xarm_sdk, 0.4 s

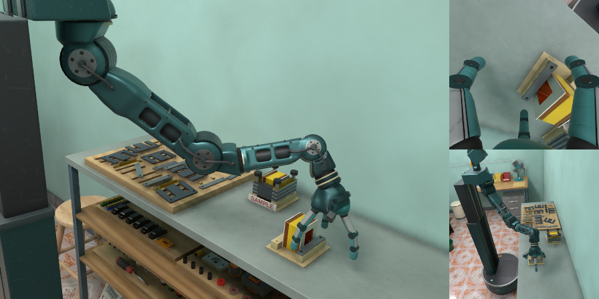R 503 -402 63, 0 0 -100, -13 99 0, 148, tips 0 -80 152, 73 42 152, -73 42 153. Base. Camera -315 -943 665, 61 71 -36, 77 -64 5
arm.set_servo_cartesian([502.9, -401.7, 63.2, -179.9, 0.2, -172.5])
arm.set_gripper_position(850)
arm.move_thumb(0.0, -80.5, 152.3)
arm.move_index(72.7, 42.0, 152.3)
arm.move_middle(-73.3, 42.3, 152.7)
base.move(0.0, 0.0, 0.0)

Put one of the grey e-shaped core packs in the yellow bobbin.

arm.set_servo_cartesian([502.6, -401.7, 109.1, -180.0, 0.1, -172.5])
arm.move_thumb(0.0, -79.9, 152.1)
arm.move_index(72.6, 42.4, 152.2)
arm.move_middle(-74.3, 42.5, 152.3)
